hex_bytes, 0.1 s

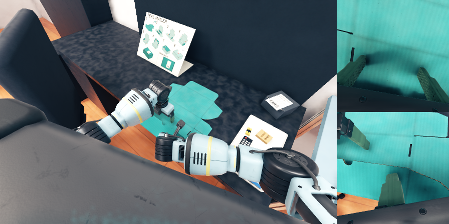R 36 604 308, 21 79 57, 94 -1 -33, 0. L -20 629 457, 9 99 11, 77 0 -64, 96. Base. Head 21 53. Camera 1385, 0 79 61, 100 0 0

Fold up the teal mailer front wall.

800800800800800800FF68008008008008008001F6800800800800800
